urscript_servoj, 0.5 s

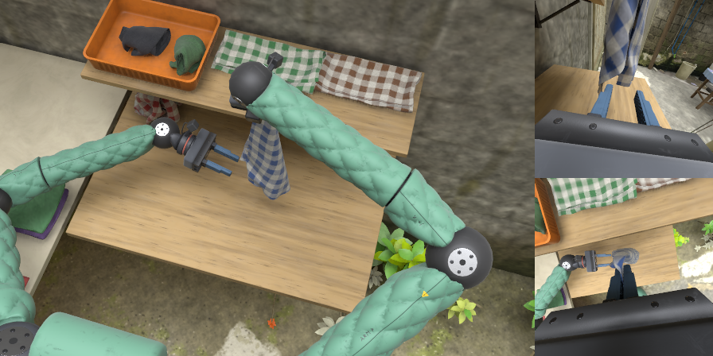R joints 123 38 -92 107 101 -92 68, 723 -97 547, 34 0 -94, 1 -100 1, 2. L joints 62 43 -69 102 142 -46 -75, 750 4 201, -13 -98 -17, -99 13 0, 39. Torso joints 652. Base. Camera -19 -317 1705, 45 13 -89, 28 -96 1
servoj([2.1538, 0.6679, -1.6134, 1.8645, 1.7644, -1.6134, 1.1819]) # right
rq_move(250) # right
servoj([1.0813, 0.7568, -1.2112, 1.7745, 2.4847, -0.7955, -1.3009]) # left
rq_move(165) # left
set_torso([0.652])
set_base([0.000, 0.000, 0.0000])

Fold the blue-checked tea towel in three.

servoj([2.1534, 0.6684, -1.6136, 1.8658, 1.7636, -1.6127, 1.1829]) # right
rq_move(243) # right
servoj([1.0939, 0.6987, -1.2485, 1.7894, 2.4422, -0.7222, -1.2643]) # left
rq_move(149) # left
set_base([0.000, 0.000, 0.0007])
